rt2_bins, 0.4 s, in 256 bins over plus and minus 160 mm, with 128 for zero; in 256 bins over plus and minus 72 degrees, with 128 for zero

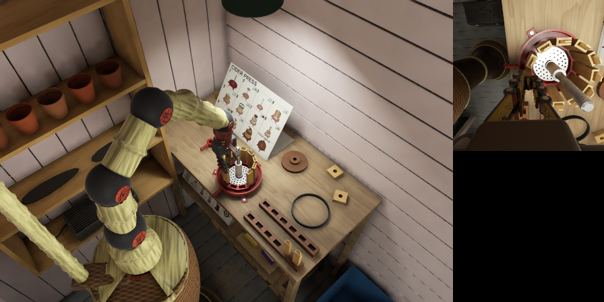R 405 -331 171, -1 1 -100, 57 -82 -1, 13. Base. Camera -497 -314 1442, 61 -2 -79, -9 -99 -5

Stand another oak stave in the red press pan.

0 128 128 127 128 128 128 255 128 128 128
